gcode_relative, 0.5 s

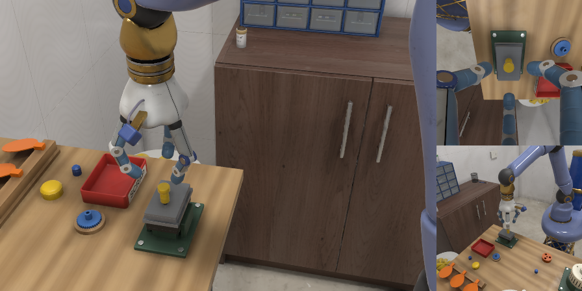R 464 -149 147, 1 0 -100, 92 -39 1, 53, tips 0 -34 147, 30 17 146, -30 17 147. Camera 188 353 600, 28 -75 -60, -94 -34 -1

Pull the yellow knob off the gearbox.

G91 G1 X0.7 Y-4.9 Z-41.1 A0.2 B0.2 C-0.5 S33.0
M100 (thumb) 0.0 3.7 0.8
M100 (index) -3.1 -2.2 0.9
M100 (middle) 4.0 -1.9 -0.1
